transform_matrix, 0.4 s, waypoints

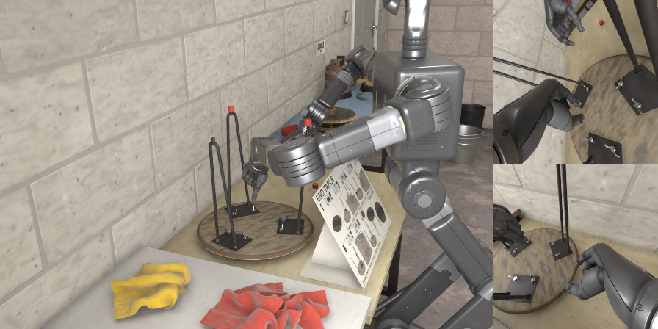R 332 -268 156, 5 57 -82, 94 -30 -15, 21, tips 15 22 124, 15 71 125, 6 43 75, -10 40 66, -22 39 59. L 440 -81 142, 27 -2 -96, 3 100 -1, 7, tips 15 -31 124, 15 -62 125, 6 -43 75, -10 -40 66, -21 -39 59. Base. Camera 381 1360 818, 5 -93 -37, -100 -4 -4
right matrix: 0.329 0.943 0.053 0.332 0.765 -0.298 0.571 -0.268 0.554 -0.147 -0.819 0.156; gripper: 0.021; thumb: 0.015 0.022 0.124; index: 0.015 0.071 0.125; middle: 0.006 0.043 0.075; ring: -0.010 0.040 0.066; little: -0.022 0.039 0.059
left matrix: -0.962 0.027 0.273 0.440 0.023 1.000 -0.015 -0.081 -0.273 -0.008 -0.962 0.142; gripper: 0.007; thumb: 0.015 -0.031 0.124; index: 0.015 -0.062 0.125; middle: 0.006 -0.043 0.075; ring: -0.010 -0.040 0.066; little: -0.021 -0.039 0.059
base: 0.000 0.000 0.000

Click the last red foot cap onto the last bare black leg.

right matrix: 0.353 0.933 0.075 0.242 0.893 -0.360 0.269 -0.395 0.278 -0.028 -0.960 0.096; index: 0.016 0.072 0.126; middle: 0.006 0.044 0.074; ring: -0.010 0.040 0.065; little: -0.021 0.039 0.059
left matrix: -0.962 0.027 0.273 0.440 0.023 1.000 -0.015 -0.080 -0.273 -0.008 -0.962 0.142; thumb: 0.015 -0.030 0.124; index: 0.015 -0.063 0.125; little: -0.021 -0.039 0.060
